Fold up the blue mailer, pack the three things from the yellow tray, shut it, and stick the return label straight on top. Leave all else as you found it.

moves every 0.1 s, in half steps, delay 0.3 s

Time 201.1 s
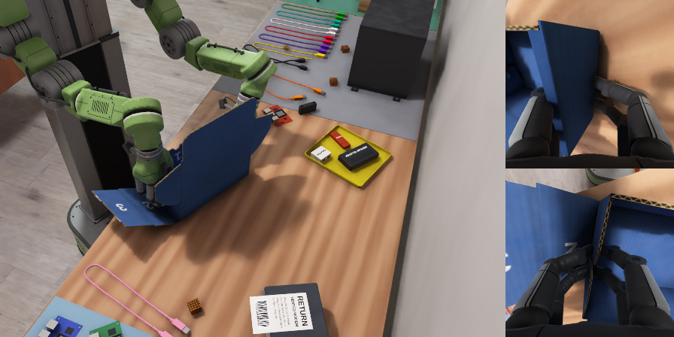C546 R450713430502600499557500582000t518501643i518514645m482506643r482492644e389664475 L492718472471588462562547562007t518509642i518486643m482485644r482509642e454672546

L494516506500502503500t500502502i500505499m500507498r500498501
L494502506503502500500t500503502i500504500m500505499r500499501
Rt500520485m500484492 L493500504510500493500i500502500m500503499r500500501
L493498501517500483500t500502500i500501500m500501499
L494496500521500476500t500501500i500499500m500500499r500501500
L496496499523500475500t500499501i500503500m500504500r500498500
Ri501469482 L496496499523500475500i500503500m500504500
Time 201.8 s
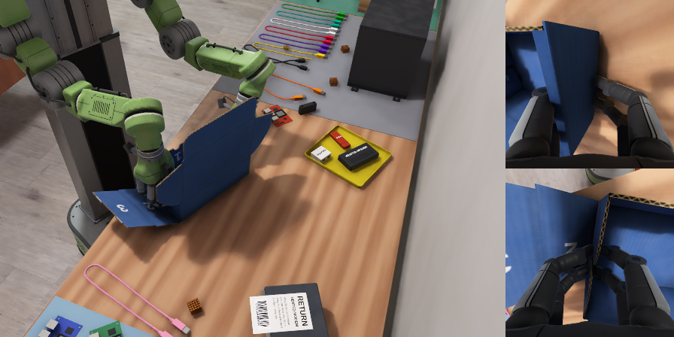C546 R451713429501600499557500582000t518501643i518514645m482506643r482492644e389664475 L492718473474590466564543564010t518513644i518486644m482486645r482510644e453672546

L496496499521500476500i500503500m500503500r500498500
L499496499513500484500t500498500i500503500m500503500r500497500
Rr500515494 L500498500m500503499r500496499
Li500503499
R499498501500500500500 Lm500504499r500496499
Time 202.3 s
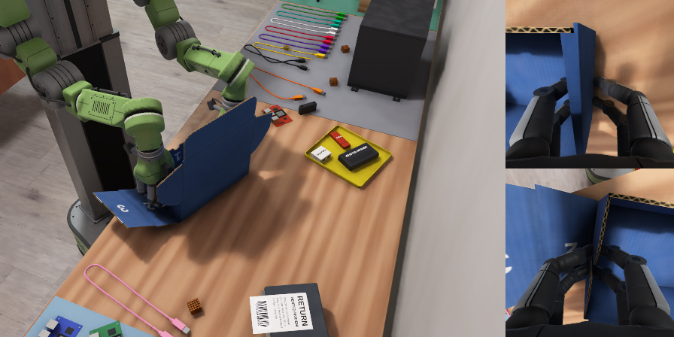C546 R450713429502600499557500582000t518501643i518514645m482506643r482492644e389664475 L491718473495599486570514570009t518512645i518488645m482488645r482511645e450671543

Lt500499500
hold
Lm500503499
hold
hold
R497502503 L497498500507500493500
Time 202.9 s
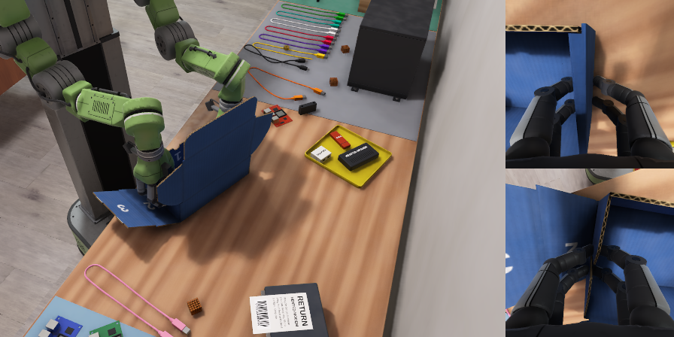C546 R450713429502600500557499582000t519501643i518514645m482506643r482492644e389664476 L492717473497599487570511570007t518511645i518488645m482488645r482511645e450671542

R496506504499498501500 L494496500516500482500
R496506504 L494496500520500475500
L496496499523500475500
R496506501501500501500 L497496500516500482500
Ri501468481m500485493 Li500502500
R497506503 L499500501501500499500r500495498
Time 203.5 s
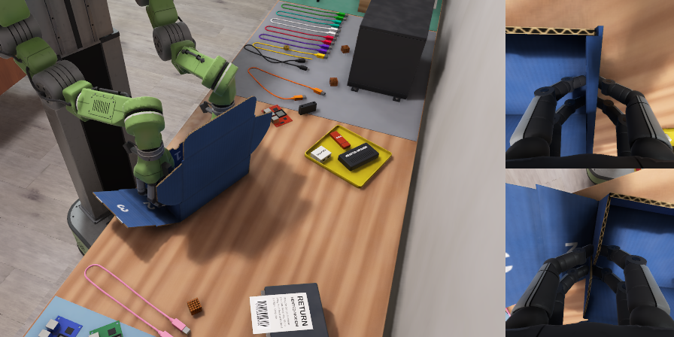C546 R450713430502600499557500582000t519501643i518514645m482506643r482492644e388664476 L491717473510599498570494571007t518511645i518488645m482488645r482511646e448670540

hold
hold
hold
hold
hold
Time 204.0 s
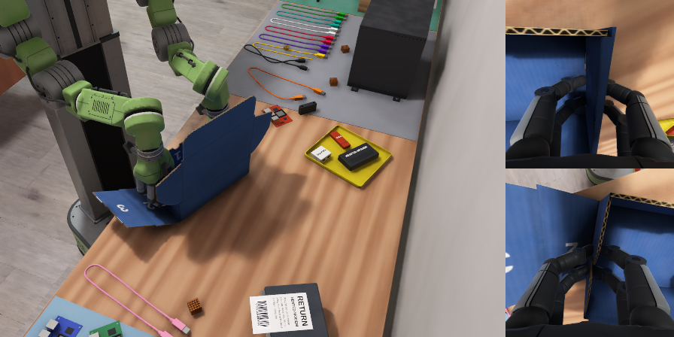C546 R450713430501600499557500582000t519501643i518514645m482506643r482493644e388664476 L491717473516599504570486570007t518511646i518488645m482488645r482511646e448670538

L500498503
Lm500502499
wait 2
R497506503506498506500t499524481i501464476m500480489r500519490
R497506503510498510500t499527479i501460472m500475486r500524487 Li500503499m500503499r500496498
R497506503510500513500t500527478i501460471m500474485r500525486 L499500501
R497506503511500514500t500527477i501459470
R496506504513500513500i501459470
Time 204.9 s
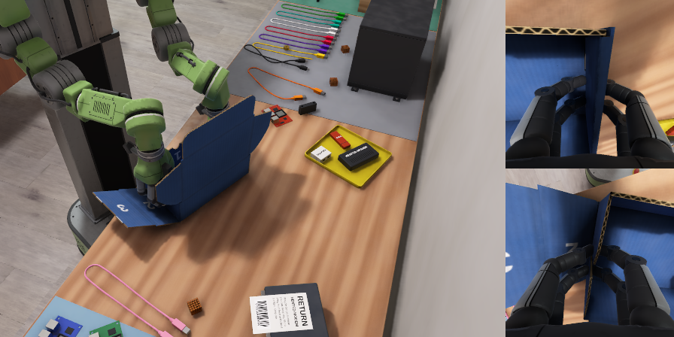C546 R450713430499600502556499583000t518501642i518514644m482506643r482493644e389664475 L491717473516599504570486570007t518511645i518488646m482488645r482511646e448670538

R494506503511500511500
R494506503508498509500
hold
hold
Lt500496499i500507498m500507498r500492497
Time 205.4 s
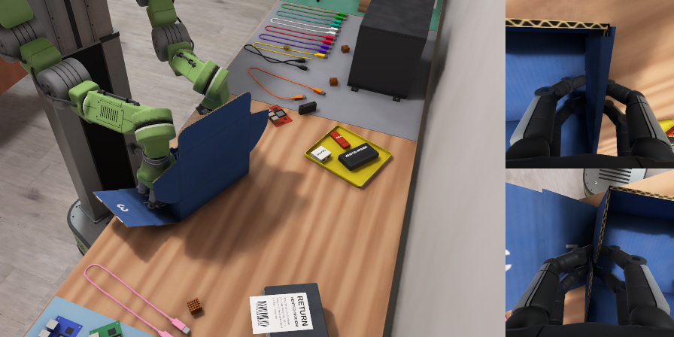C546 R450714430490599511557497582000t518502642i518514644m482506643r482493644e395659471 L491717473516599504570486570007t518511645i518488645m482488645r482511646e448670538

L499498501501500499500t500487494i500519491m500520491r500479490
L497498500509500492500t500478487i500532480m500532480r500466478
Ri501459470m500475486r500524488 L497500500516500484500t500475484i500536475m500536475r500463473
L494502500518500482500i500535476m500535476r500463474
L494502500518500482500i500534478m500534478
L494502500520500480500
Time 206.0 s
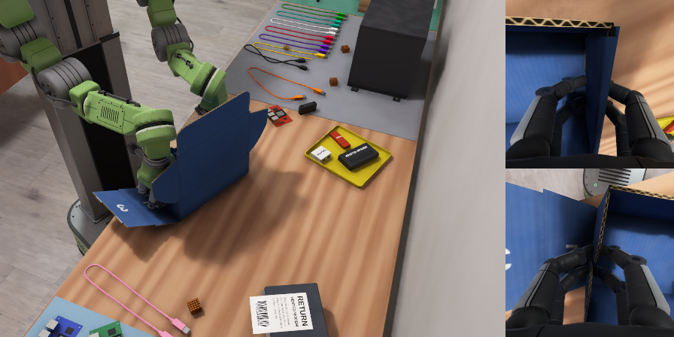C546 R450714430490599511557496582000t519502642i518514644m482506643r482493644e395658470 L491717473520598508569481570003t518509645i518490644m482491644r482509645e447669537

L496504501518500482500r500462472
L497502503513502487500
Li500533479m500532479
hold
hold
